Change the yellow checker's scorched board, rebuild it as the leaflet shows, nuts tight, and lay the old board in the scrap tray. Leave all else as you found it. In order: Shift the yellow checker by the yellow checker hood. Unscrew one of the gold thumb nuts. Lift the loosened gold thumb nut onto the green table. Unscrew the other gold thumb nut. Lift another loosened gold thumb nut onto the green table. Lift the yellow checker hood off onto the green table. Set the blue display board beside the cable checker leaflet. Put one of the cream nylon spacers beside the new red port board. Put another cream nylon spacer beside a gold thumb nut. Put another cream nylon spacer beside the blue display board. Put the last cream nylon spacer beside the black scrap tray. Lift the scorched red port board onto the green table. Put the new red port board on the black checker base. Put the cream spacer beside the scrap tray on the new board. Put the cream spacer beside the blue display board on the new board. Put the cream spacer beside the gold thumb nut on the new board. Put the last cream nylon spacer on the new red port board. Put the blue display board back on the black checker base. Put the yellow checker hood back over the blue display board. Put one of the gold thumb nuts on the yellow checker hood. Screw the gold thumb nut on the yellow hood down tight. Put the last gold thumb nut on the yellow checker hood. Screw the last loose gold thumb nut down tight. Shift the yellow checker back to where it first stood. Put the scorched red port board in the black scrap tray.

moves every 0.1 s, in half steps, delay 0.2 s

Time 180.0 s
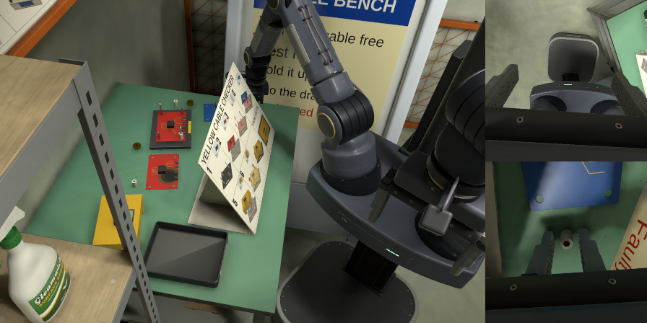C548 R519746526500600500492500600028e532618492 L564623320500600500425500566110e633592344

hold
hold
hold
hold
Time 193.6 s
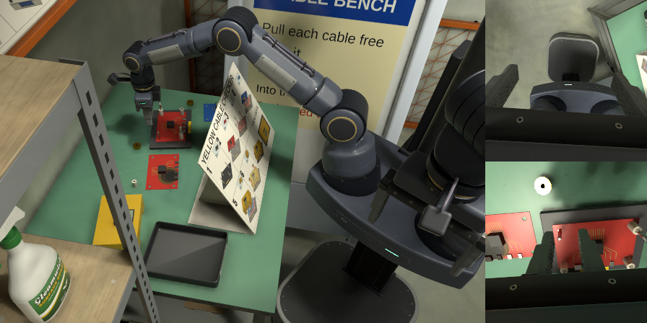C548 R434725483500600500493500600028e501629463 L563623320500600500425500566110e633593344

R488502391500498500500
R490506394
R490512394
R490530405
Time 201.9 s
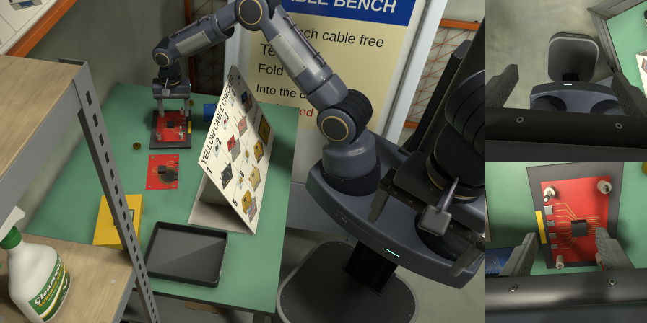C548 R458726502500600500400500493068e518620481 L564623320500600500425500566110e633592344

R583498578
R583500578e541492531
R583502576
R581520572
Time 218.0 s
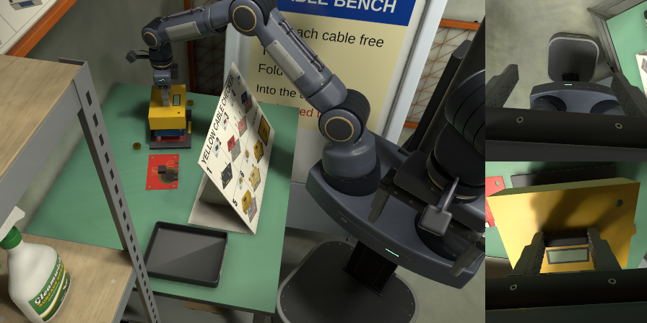C548 R448716501501600501492499600049e511621471 L564623320500600500425500566110e633593344

R503538501
R503532501
R504520498
R504510498
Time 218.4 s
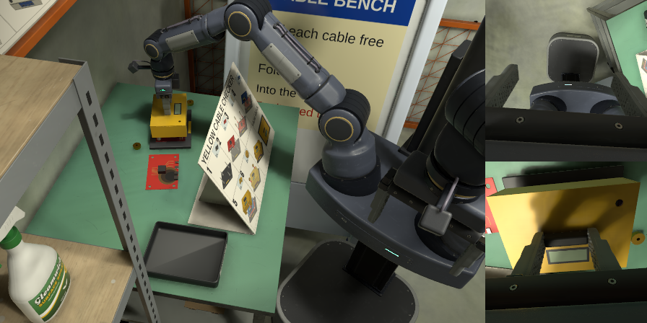C548 R448725502501600501493500600049e508625472 L563623320500600500425500566110e633593344

R502504499
R503504501
hold
hold
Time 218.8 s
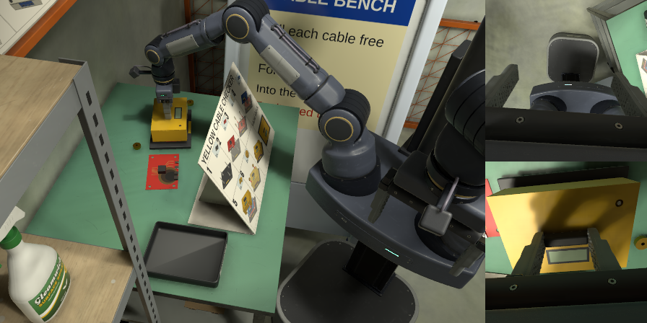C548 R448727501501600501493499600049e508626473 L564623320500600500425500566110e633593344

hold
R502504499
R502512499
R503514501
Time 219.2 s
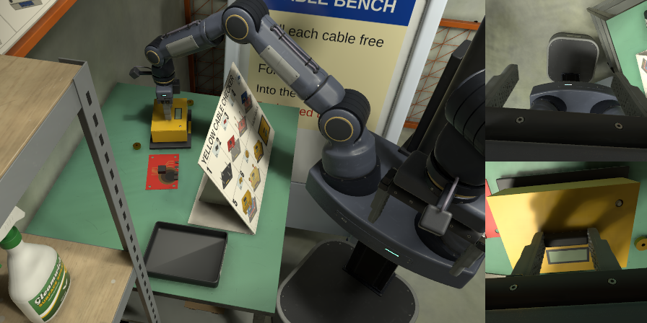C548 R448729502501600501493499600049e507627473 L564623320500600500425500566110e633593344

R503506501500502500515
hold
R503500501
hold
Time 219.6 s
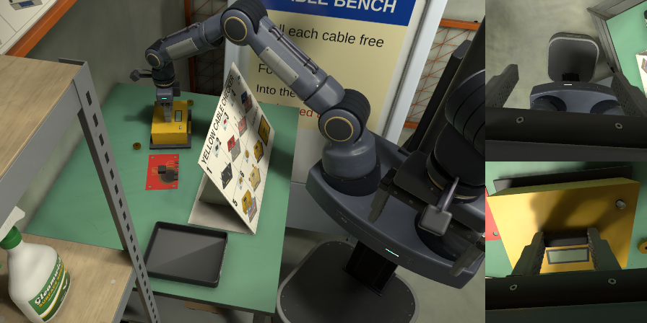C548 R448730502501600500493500600049e507628473 L564623320500600500425500566110e633593344

hold
hold
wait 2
R502480499
R497464495499500503474
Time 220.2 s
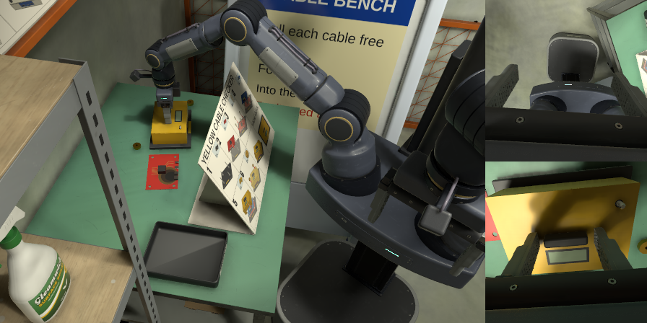C548 R448730502501600501493500600064e507628473 L564623320500600500425500566110e633593344

R475464474
R448476452
R430494436
R423510432500498500500
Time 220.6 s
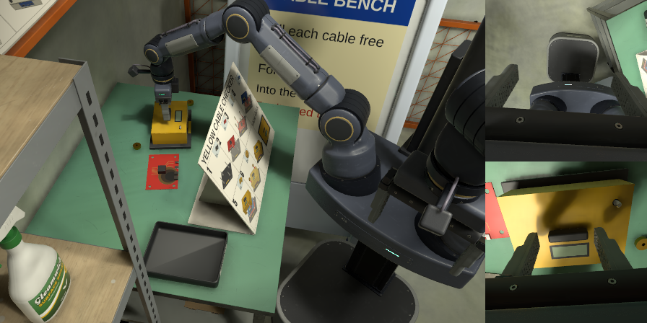C548 R443724497500600500493500600059e506627470 L564623320500600500425500566110e633593344

R427530435
R437546442
R456562459
R475570476
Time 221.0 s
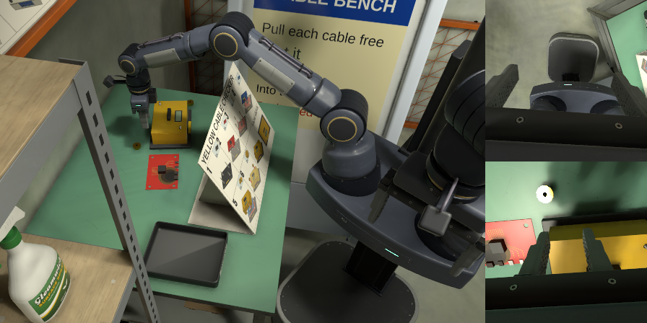C548 R427730483500600500493500600038e496640464 L563623320500600500425500566110e633593344

R491550491
R499524498
R503506501
hold
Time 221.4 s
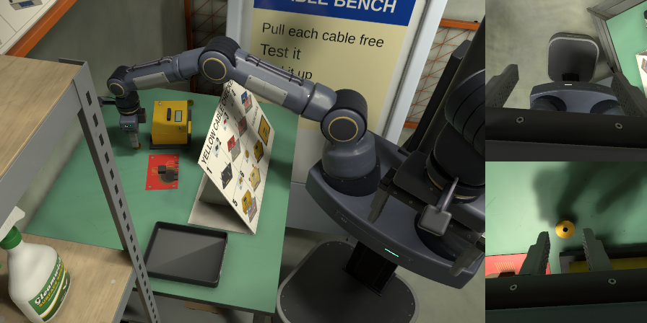C548 R423741480500600500493500600038e493649463 L563623320500600500425500566110e633592344

hold
hold
R502508499
R502520499
R502528499
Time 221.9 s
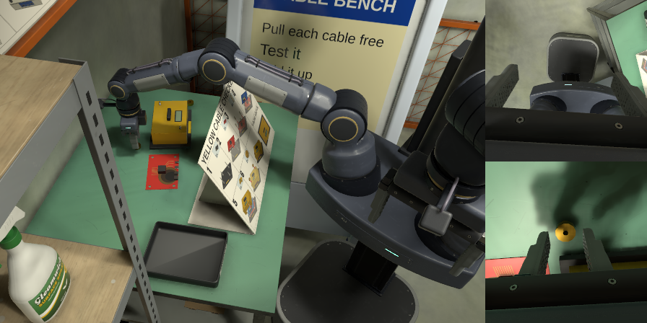C548 R424742480500600500492500600038e492650463 L564623320500600500425500566110e633593344

R503524501
hold
R503502501
hold
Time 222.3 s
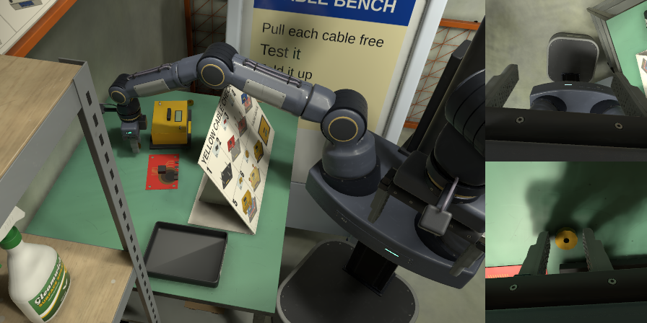C548 R423747480500600500492500600038e492653463 L563623320500600500425500566110e633593344

R502498499500500500462
hold
hold
R504498500
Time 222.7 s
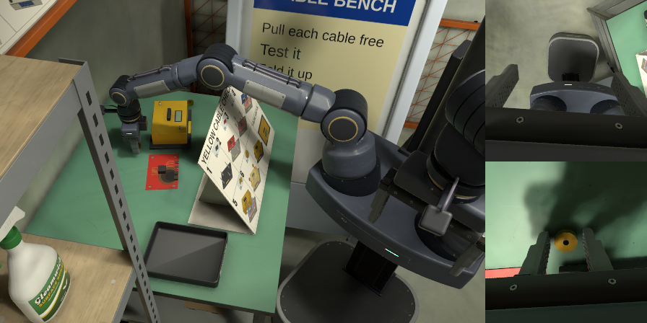C548 R423747480500600500493500600038e492653463 L564623320500600500425500566110e633593344

hold
hold
hold
hold
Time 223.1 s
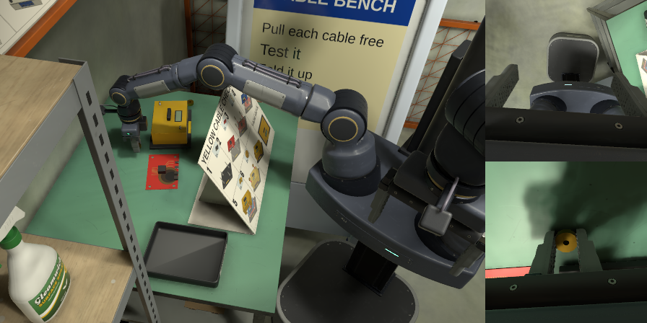C548 R424747480500600500492500600023e492653463 L564623320500600500425500566110e633593344

R503486501
R503472501
R502454499
R503442501500494500500
R507428510500470500500
R514420524500444500500
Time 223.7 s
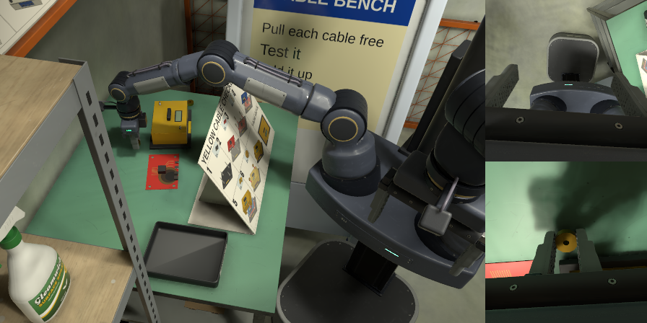C548 R423741480500600500492500600023e493648463 L564623320500600500425500566110e633593344

R523426549500430500500
R532448567499428498500
R537466582499426498500
R539478588500424500500
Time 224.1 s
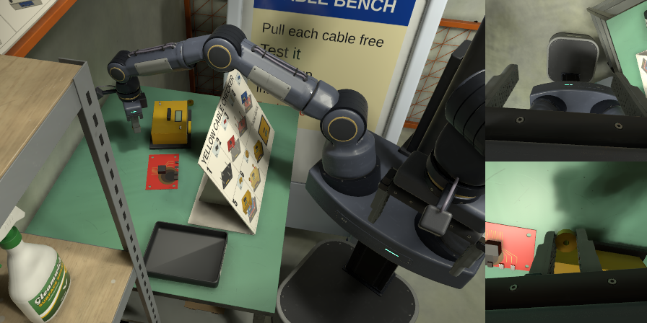C548 R427726489500600500448500586023e498639468 L564623320500600500425500566110e633593344

R540486589500424500500
R539492588500426500500
R535504579500432500500
R529514561500442500500
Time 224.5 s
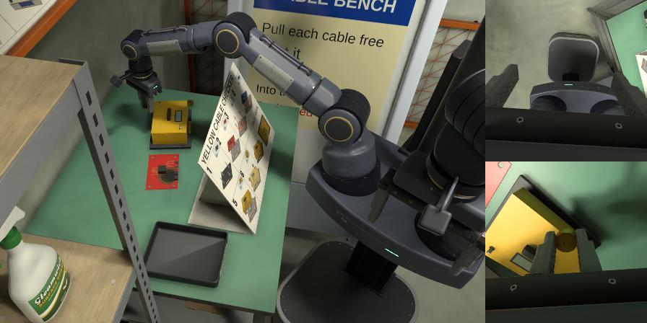C548 R434723505500600500415500552023e503638478 L564623320500600500425500566110e633593344

R520518537500462500500
R508514512
R503508501
R502502499
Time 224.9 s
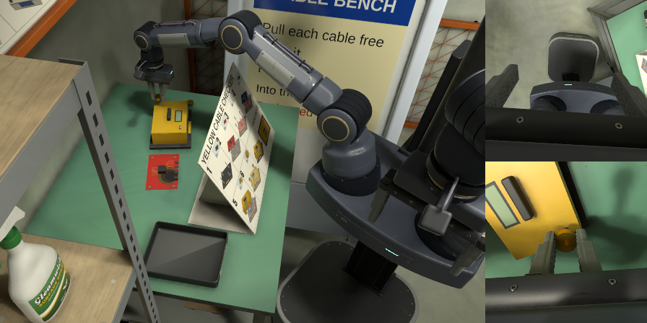C548 R439726516501600500402501520023e505641483 L564623320500600500425500566110e633593344

hold
hold
R503500501
R503502501
R503504501
